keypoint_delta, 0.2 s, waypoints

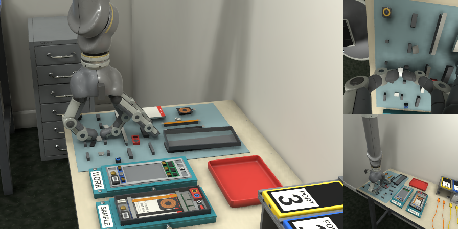R -157 584 1084, 0 100 -1, 96 0 30, 5, tips 0 -15 158, 30 122 159, 0 13 160, -30 123 159. Base. Camera 590, 1 44 90, 100 -1 0

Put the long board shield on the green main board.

R500490500505501501497501498t500500499i500495504m500498499r500494505 B500500500
